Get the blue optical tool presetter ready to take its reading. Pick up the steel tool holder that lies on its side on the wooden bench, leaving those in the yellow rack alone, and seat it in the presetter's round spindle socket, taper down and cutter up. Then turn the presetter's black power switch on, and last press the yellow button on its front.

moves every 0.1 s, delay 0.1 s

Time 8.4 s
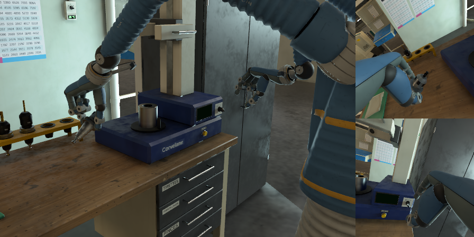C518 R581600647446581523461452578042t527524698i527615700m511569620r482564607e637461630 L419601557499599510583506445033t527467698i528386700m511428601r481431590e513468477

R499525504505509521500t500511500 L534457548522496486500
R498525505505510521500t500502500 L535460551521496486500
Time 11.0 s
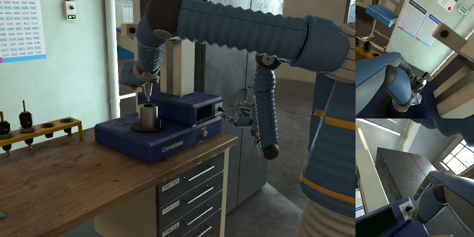C518 R568622660424500565552440561023t526541698i528609700m511570620r482565607e598545597 L466576629532548582594498465033t524466698i527386700m511428601r481431590e498502464

L503496499t507475495
hold
hold
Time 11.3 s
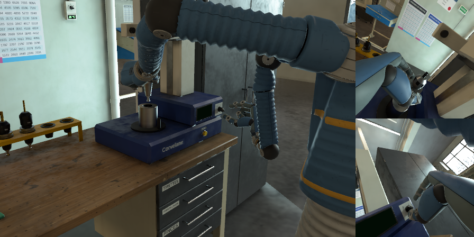C518 R568622660424500565552440561023t526541698i528609700m511570620r482565607e598545597 L466576629532547582594498465033t524466698i527386700m511428601r481431590e498502464

hold
L501499500
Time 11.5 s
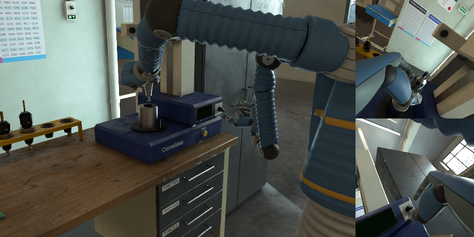C518 R568622660424500565552440561023t526541698i528609700m511570620r482565607e598545597 L466576629532548582594498465033t525467698i527386700m511428601r481431590e498502464

L500505500
L499515500501500500500
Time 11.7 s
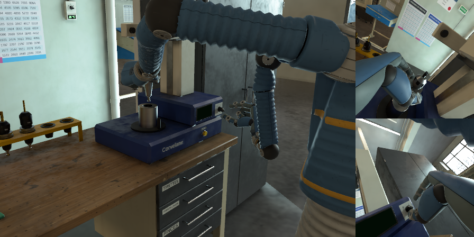C518 R568622660424500565552440561023t526541698i528609700m511570620r482565607e598545597 L466576629532548582594498465033t526467698i527386700m511428601r481431590e498502464

L499525500501500499500
L500534499
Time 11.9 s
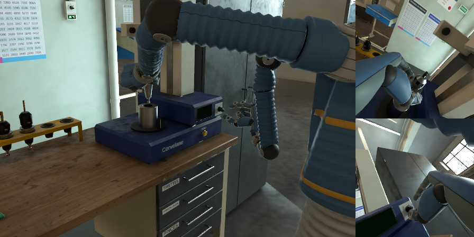C518 R568622660424500565552440561023t526541698i528609700m511570620r482565607e598545597 L466579629532548582593498464033t526467698i527386700m511428601r481431590e498504464

L501537499
L502536499
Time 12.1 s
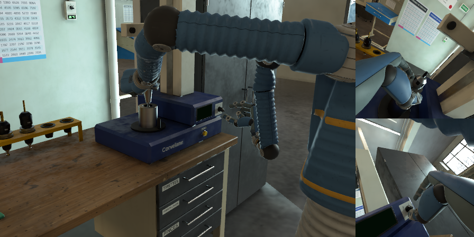C518 R568622660424501565552440561023t526541698i528609700m511570620r482565607e598544597 L465584630533547582593497464033t526467698i527386700m511428601r481431590e497510464

L502532499
L502525499
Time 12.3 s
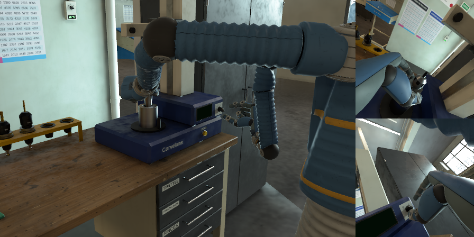C518 R568622660424501565552440561023t526541698i528609700m511570620r482565607e598544597 L465591629533547582593497464033t526467698i527386700m511428601r481431590e496517464

L502519499501499500500
L502514499
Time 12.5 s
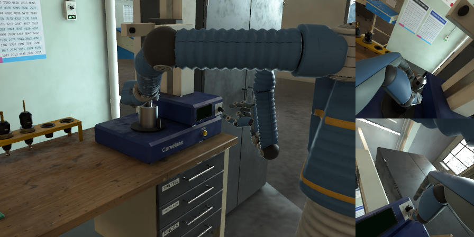C518 R568622660424501565552440561023t526541698i528609700m511570620r482565607e598544597 L465598630533547582593497464033t526467698i527386700m511428601r481431590e496522464

L502510499
L501507499
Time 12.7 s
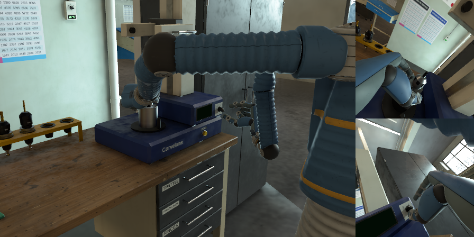C518 R568622660424501565552440561023t526541698i528609700m511570620r482565607e598544597 L465600630533546582593497464033t526467698i527386700m511428601r481431590e496526464

L502503500
L502500500
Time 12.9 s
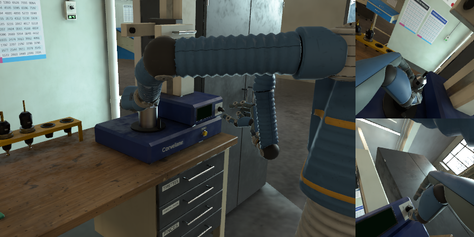C518 R568622660424500565552440561023t526541698i528609700m511570620r482565607e598544597 L465602629533546582594497465033t526467698i527386700m511428601r481431590e496528464

hold
hold
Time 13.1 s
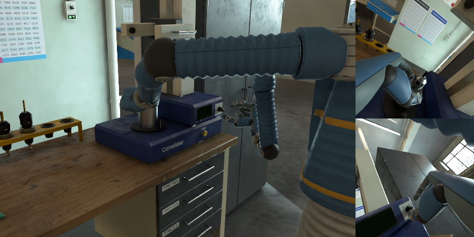C518 R568622660424500565552440561023t526541698i528609700m511570620r482565607e598545597 L465603630532546583594497465033t526467698i527386700m511428601r481431590e496529464

hold
R498498502t500506500i500496500 L502498500t503487498i501512498
R493498506 Lt500501500i500501500
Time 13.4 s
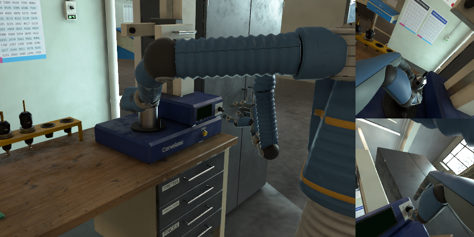C518 R568622660424500565552440561023t526541698i528609700m511570620r482565607e598545597 L465603630532546583594497465033t526467698i527386700m511428601r481431590e496529464

R488498510t500506500i500496500 Lt500502500i500499500
R485498514t500505500i500496500 L502498499t501502500i500498500
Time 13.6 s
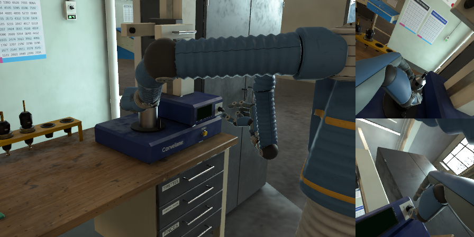C518 R567622661424500565552440561016t526546698i528606700m511570619r482565607e598544597 L465603630532546583594498465036t525468698i527385700m511428601r481431590e496530464

R485498514t500504500i500496500 L501498497t501503500i500497500
R487497512t500504500i501496500e503500509 L500496494t501506500i500493500m500501505r500502504
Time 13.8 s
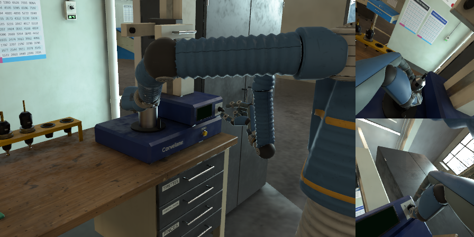C518 R564622663424500566552440560013t526548698i528604700m511570619r482565607e598544597 L465603630532546583594497465038t526469698i527384700m511428601r481431590e496529464

R493497507500500500500t500505500i501495500 L497492486t500513499i499485499m500502511r500503509
R498497503 L495490477t500519499i500479499m500503512r500504510
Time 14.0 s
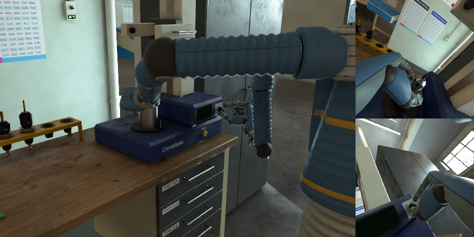C518 R561622665424500566552440560009t527551698i529601700m511570619r482565607e598544598 L465602629532546583594497465043t526473698i527379700m511429604r481433592e496529464

R501498501t500505500i500496500 L492488464t500518500i500481500m499500510r500502510
Rt500505500i500496500 L491487454m499499507r500501507
